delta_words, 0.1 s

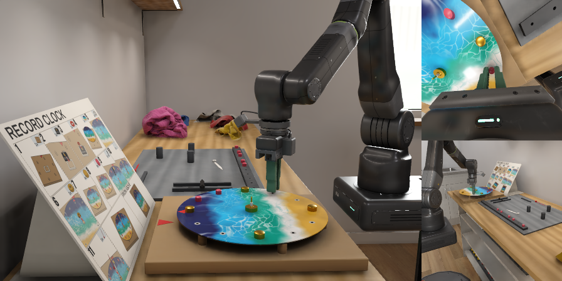R 142 279 879, 0 100 0, 47 0 88, 13. Base. Camera 344, 0 19 98, 100 0 0

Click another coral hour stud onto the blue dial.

R down 2 close 10 B500500500
